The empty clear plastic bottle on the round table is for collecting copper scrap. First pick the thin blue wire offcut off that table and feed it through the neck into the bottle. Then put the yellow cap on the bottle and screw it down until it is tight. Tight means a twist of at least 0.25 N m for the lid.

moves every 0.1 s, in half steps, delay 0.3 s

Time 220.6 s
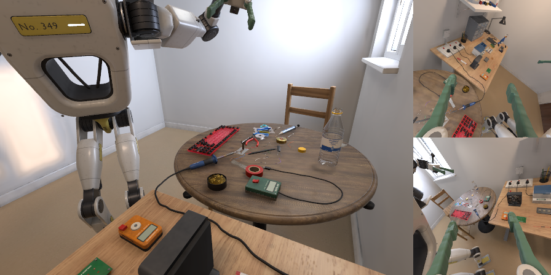C523 R374485365587547514503524403124e246490360 L521478432472555421406469512124e502469548

hold
L500504500502498501500
L500512500505496504500
L503522500509492508500
L503534500515488510500
L503546500519482514500
L503556500524476518460
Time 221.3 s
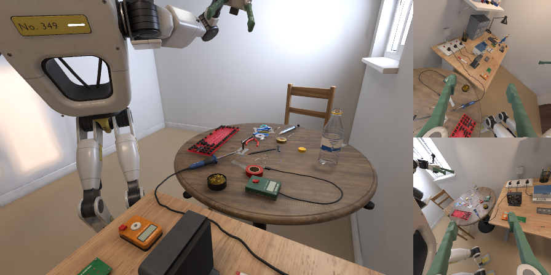C523 R374485365587547514503524403124e246490360 L521479432473556422406466509124e502469548

L504566501527472521460e509494489
L506574500531468522460e516494488
L506580500533466523460
L506580500531464522460e512470489
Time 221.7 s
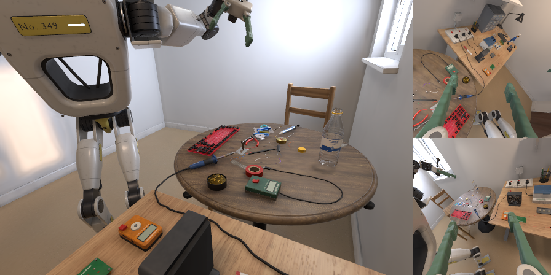C523 R374485365587547514503524403124e246490360 L521488432476564427410457492117e503467548

L506578500531462519460e513460488
L506580502531460519460e521472479
L506580502530460518460e528486471
L506578502529458515460e532494467
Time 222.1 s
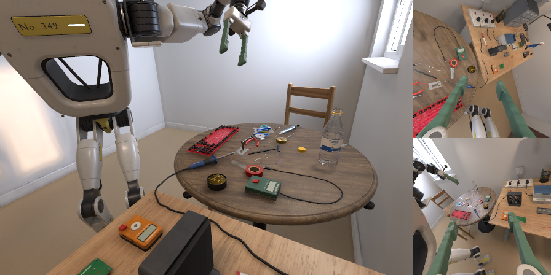C523 R374485365587547514503523403124e246490360 L523508432482577439428448455065e506464545

L504578501529458512471e536494462
L506578500528456511500e538494456
L506578500526454510500e539498452
L504578501526454507500e540500448
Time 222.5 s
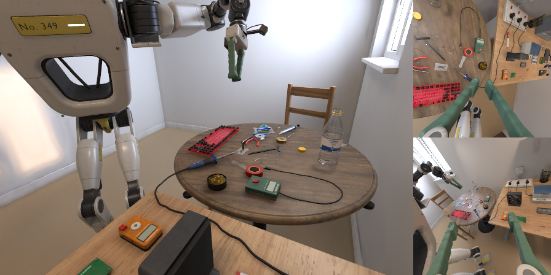C523 R374485365587547514502524403124e246490360 L524525432487588453453453425008e512460540

L506578502524454505500e540502442
L506578502524452505500e542506433
L506578502524452503500e542510433
L506578502524452500500
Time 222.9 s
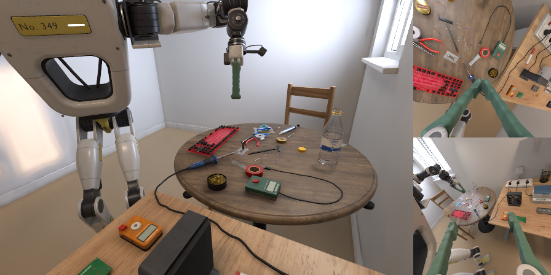C523 R374485365587547514502524403124e246490360 L525543432494595469486468406000e521459529

L506578500521452497500
L507576498520452496500
L508576499520454496500
L513576498518460495500
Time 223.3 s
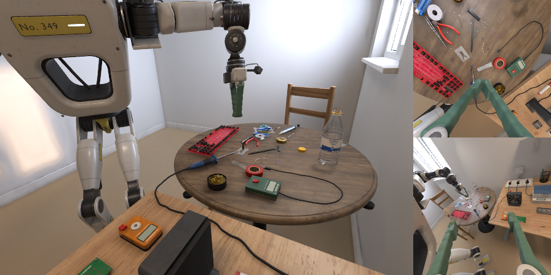C523 R374485365587547514502524403124e246490360 L526558433500599483517484403000e530462515

L514570496514466493500
L512560495510474495500
L512548495507482495500
L515538495505488497500
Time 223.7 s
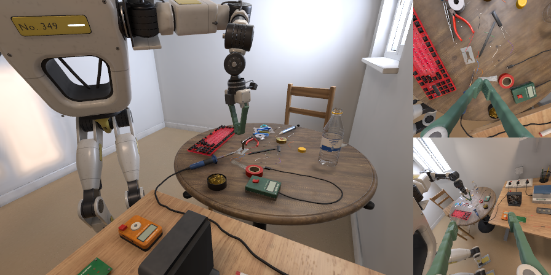C523 R374485365587547514502523403124e246490360 L528578432506600501552497414000e537467497

L512524495501494498500
L505512497
L503506500
L500502500500500500500
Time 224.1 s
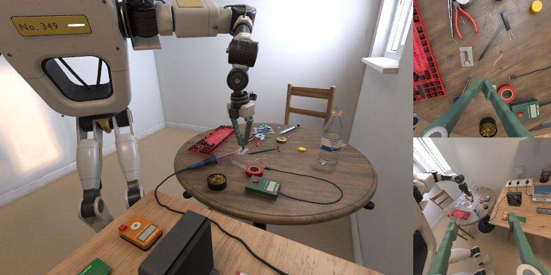C523 R374485365587547514502523403124e246490360 L531587431508599507562500422000e539472486

hold
hold
L503500500
L503504505
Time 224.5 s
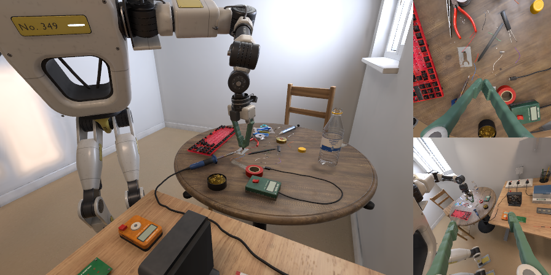C523 R374485365587547514503524403124e246490360 L532589431508599507563500422000e539473485

L506510511
L511520521
L514526526
L516530527
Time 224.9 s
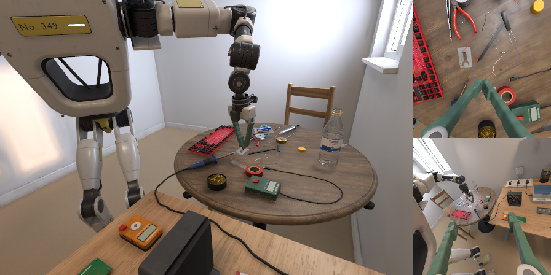C523 R374485365587547514503524403124e246490360 L532589432508599507563500422000e539473486

L514530523
L508530515
L503530508
L502526504
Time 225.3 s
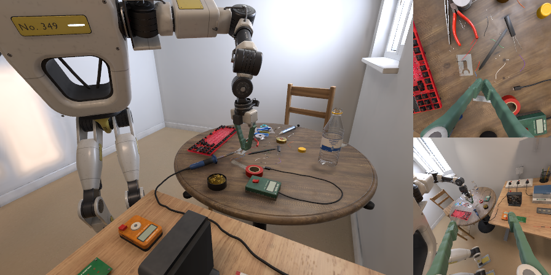C523 R374485365587547514503524403124e246490360 L536595437508599507563500422000e538473488

L500522500
L500516500
L500512500
hold
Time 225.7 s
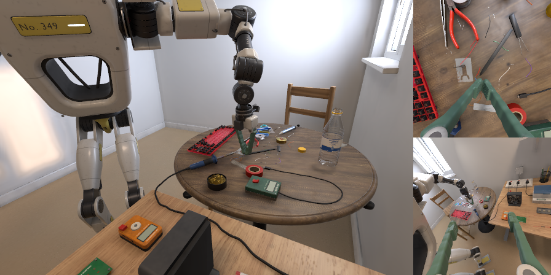C523 R374485365587547514503524403124e246490360 L536601438508599507563500422000e538474487

L500504500
L500502500
hold
hold
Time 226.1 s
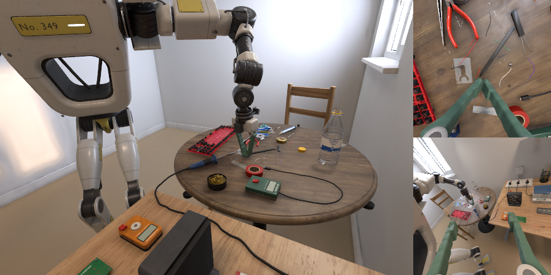C523 R374485365587547514503524403124e246490360 L536604438508599507563500422000e538475486

L500502500
L500506500
hold
hold
hold
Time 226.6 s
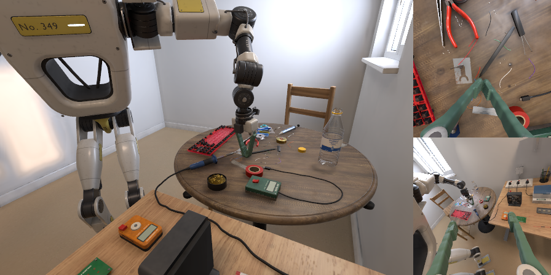C523 R374485365587547514503524403124e246490360 L536604438508599506563500422000e538476486

L500504500
L500506500
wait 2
L499506502
L497504503
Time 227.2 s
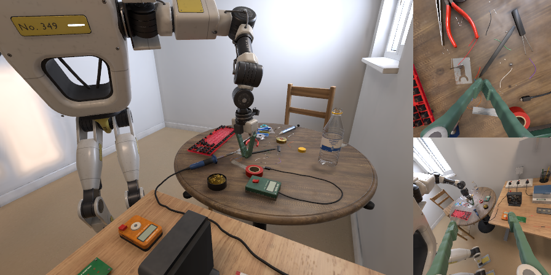C523 R374485365587547514503524403124e246490360 L536605438508599506563500422000e538476486

L495504503
L492502506
L488502508
L488502511
L489502509
L491502508
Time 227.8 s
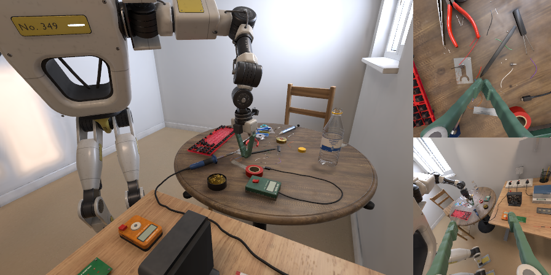C523 R374485365587547514503524403124e246490360 L535605439508599506563500422000e538476486

L493502508
L493502508
L494504510
L495504509
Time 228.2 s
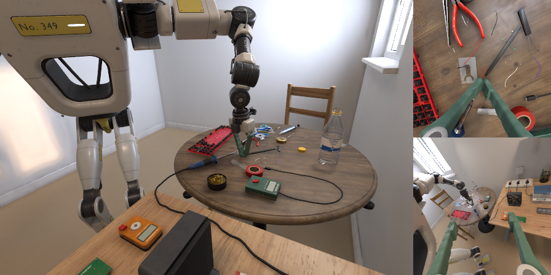C523 R374485365587547514503524403124e246490360 L534605440508599506563500422000e538475487

L498502506
L499502504
L500500503
L502496501
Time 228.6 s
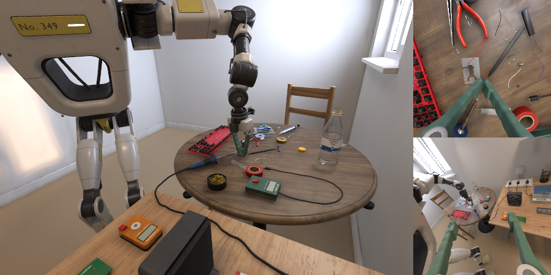C523 R374485365587547514503524403124e246490360 L532605442508599506563500422000e538475488

L501490498
L501486496500498500511
L500486500500490500500
L499488504500480500521
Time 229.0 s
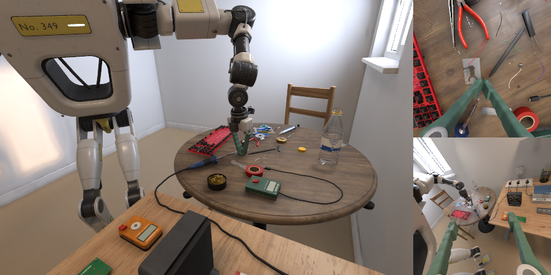C523 R374485365587547514503524403124e246490360 L532604443508599507563500422000e538474489

L498492509499470502500
L495494514497464500530
L494494516497464500500
L492494515499464502522
